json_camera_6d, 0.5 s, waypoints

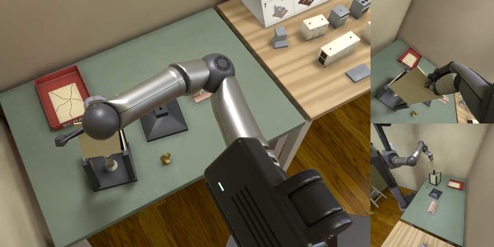R -215 -2 980, -9 47 88, -25 -86 44, 0, tips 13 36 103, 19 45 105, 5 44 105, -8 36 47. Base. Camera 2002, -1 -51 -86
{"arm": {"position": [-0.215, -0.002, 0.980], "rotation": [-0.965, 0.175, -0.197, -0.247, -0.864, 0.439], "gripper": 0.000, "thumb": [0.013, 0.036, 0.103], "index": [0.019, 0.045, 0.105], "middle": [0.005, 0.044, 0.105], "ring": [-0.008, 0.036, 0.047]}, "base": [0.000, 0.000, 0.000]}

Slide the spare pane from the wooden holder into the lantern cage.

{"arm": {"position": [-0.214, 0.008, 0.992], "rotation": [-0.958, 0.193, -0.214, -0.264, -0.882, 0.389], "gripper": 0.000, "thumb": [0.018, 0.071, 0.080], "index": [0.015, 0.025, 0.095], "middle": [0.004, 0.027, 0.093], "ring": [-0.008, 0.036, 0.047]}, "base": [0.000, 0.000, 0.000]}
